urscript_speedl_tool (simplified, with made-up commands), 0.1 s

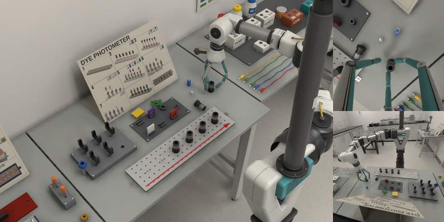R 193 1362 1375, -6 99 -9, 62 11 78, 46, tips 0 -32 200, 25 13 200, -25 13 200. Base. Camera 1406, 0 75 67, 100 0 0

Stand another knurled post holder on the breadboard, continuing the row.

speedl(in_tool([-0.001, 0.014, -0.001, 0.00, 0.00, 0.00]), a=5)
rq_move(187)
set_thumb([0.000, 0.020, 0.000])
set_index([0.000, 0.000, 0.000])
set_middle([0.000, 0.000, 0.000])
set_base([0.000, 0.000, 0.00])
